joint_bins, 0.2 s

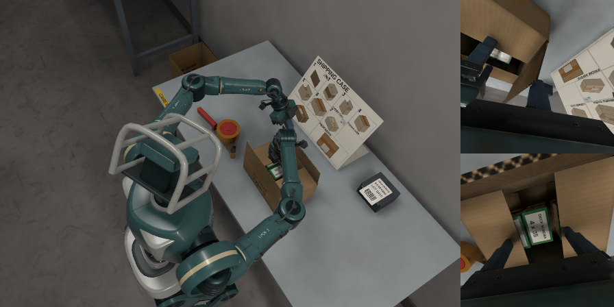R joints 81 -9 -88 53 -99 87 62, 505 94 128, 0 0 -100, 1 -100 0, 104. L joints 85 41 -88 70 -69 62 134, 611 181 199, 22 -52 -82, 93 36 1, 0. Torso joints 386. Base. Camera -53 -469 1443, 27 46 -85, 88 -47 2

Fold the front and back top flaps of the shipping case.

128 128 128 128 128 128 128 242 127 139 126 148 124 122 137 1 128 128 128 128
